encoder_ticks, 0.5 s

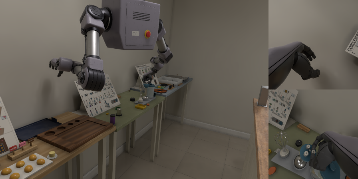R joints 15 48 54 81 -64 -53, 431 -600 954, -10 14 -98, 94 33 -5, 2, tips 15 33 108, 22 56 109, 5 44 67, -12 42 59, -28 39 54. L joints -40 17 139 0 -19 5, 370 280 1144, 67 -2 -74, -72 22 -66, 40, tips 15 -19 124, 23 -74 125, 5 -75 125, -13 -75 122, -34 -75 109. Torso joints 648. Base. Camera -909 760 1393, 72 -65 -26, -66 -75 6
2214,2597,2664,2966,1314,1447,2,15,33,108,22,56,109,5,44,67,-12,42,59,-28,39,54,1592,2243,3627,2049,1830,2110,40,15,-19,124,23,-74,125,5,-75,125,-13,-75,122,-34,-75,109,648,0,0,2048

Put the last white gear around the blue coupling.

2214,2597,2664,2965,1314,1447,5,15,32,108,22,58,110,5,44,67,-12,42,59,-28,39,53,1592,2244,3627,2049,1830,2110,40,15,-19,124,23,-74,125,5,-74,125,-14,-75,122,-34,-75,110,648,0,0,2048
